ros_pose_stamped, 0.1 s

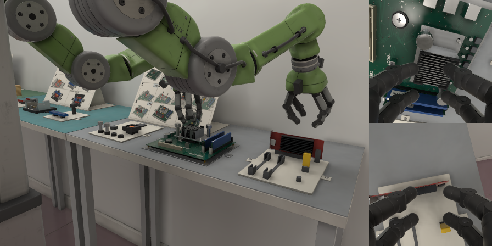R 568 -337 1020, 42 -7 -90, -17 -99 0, 30, tips 18 -23 147, 18 23 147, -18 23 147, -18 -23 147. L 530 19 976, 5 -19 -98, 97 23 1, 28, tips 19 22 147, 18 -22 147, -18 -22 147, -18 21 146. Base. Camera -232 -488 1192, 79 56 -25, 58 -82 1
right_pose: {position: {x: 0.5679, y: -0.3370, z: 1.0203}, orientation: {x: 0.972, y: -0.083, z: 0.218, w: 0.018}}
right_gripper: {position: 0.0296}
right_thumb: {thumb_x: 0.0184, thumb_y: -0.0226, thumb_z: 0.1465}
right_index: {index_x: 0.0184, index_y: 0.0229, index_z: 0.1468}
right_middle: {middle_x: -0.0184, middle_y: 0.0231, middle_z: 0.1469}
right_ring: {ring_x: -0.0184, ring_y: -0.0232, ring_z: 0.1468}
left_pose: {position: {x: 0.5295, y: 0.0194, z: 0.9755}, orientation: {x: 0.617, y: 0.781, z: -0.058, w: 0.078}}
left_gripper: {position: 0.0276}
left_thumb: {thumb_x: 0.0187, thumb_y: 0.0218, thumb_z: 0.1469}
left_index: {index_x: 0.0184, index_y: -0.0218, index_z: 0.1467}
left_middle: {middle_x: -0.0184, middle_y: -0.0219, middle_z: 0.1468}
left_ring: {ring_x: -0.0184, ring_y: 0.0214, ring_z: 0.1464}
base: {forward: 0.0000, left: 0.0000, turn_left: 0.000}

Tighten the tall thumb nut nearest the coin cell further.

right_pose: {position: {x: 0.5683, y: -0.3367, z: 1.0202}, orientation: {x: 0.972, y: -0.083, z: 0.217, w: 0.019}}
right_gripper: {position: 0.0299}
right_thumb: {thumb_x: 0.0184, thumb_y: -0.0233, thumb_z: 0.1464}
right_index: {index_x: 0.0184, index_y: 0.0236, index_z: 0.1472}
right_middle: {middle_x: -0.0184, middle_y: 0.0235, middle_z: 0.1470}
right_ring: {ring_x: -0.0184, ring_y: -0.0236, ring_z: 0.1469}
left_pose: {position: {x: 0.5210, y: 0.0423, z: 0.9719}, orientation: {x: 0.505, y: 0.857, z: -0.050, w: 0.087}}
left_gripper: {position: 0.0279}
left_thumb: {thumb_x: 0.0188, thumb_y: 0.0216, thumb_z: 0.1468}
left_index: {index_x: 0.0184, index_y: -0.0222, index_z: 0.1466}
left_middle: {middle_x: -0.0184, middle_y: -0.0215, middle_z: 0.1461}
left_ring: {ring_x: -0.0184, ring_y: 0.0211, ring_z: 0.1464}
